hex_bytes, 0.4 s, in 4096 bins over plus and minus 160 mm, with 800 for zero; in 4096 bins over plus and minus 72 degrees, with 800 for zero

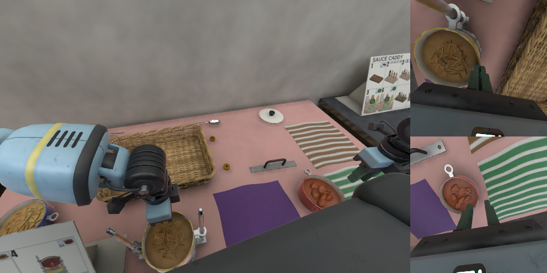R 463 435 250, 0 100 1, 99 0 11, 27. L -106 465 162, 1 100 -1, -22 2 98, 3. Base. Head -18 46. Camera 1368, 0 72 70, 100 0 0

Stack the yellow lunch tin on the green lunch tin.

800800800800800800C078027FE80B7F6803801D55800800800800800
